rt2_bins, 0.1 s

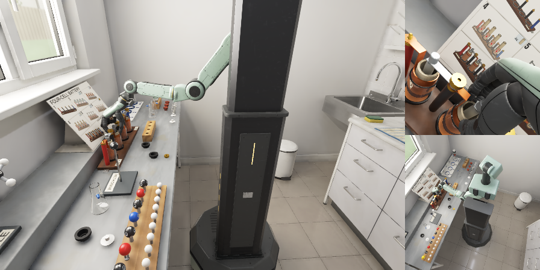R 136 690 129, 0 0 -100, -23 97 0, 34, tips 20 30 149, 31 81 150, 8 83 150, -13 48 79. Base. Camera -968 273 627, 90 -6 -44, -6 -100 1

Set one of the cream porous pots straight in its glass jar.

0 128 128 129 130 125 128 218 128 132 126 127 126 127 127 126 127 128 128 128 128 128 128
